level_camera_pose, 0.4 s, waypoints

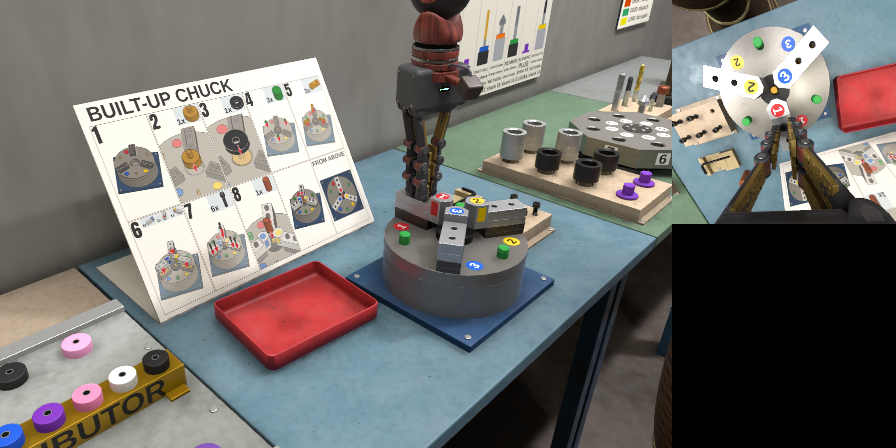R 136 357 803, 0 100 0, -87 0 -49, 12. Camera 507, 0 47 88, 100 -1 0
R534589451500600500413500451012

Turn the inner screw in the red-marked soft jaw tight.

R535589451500600500400500507008
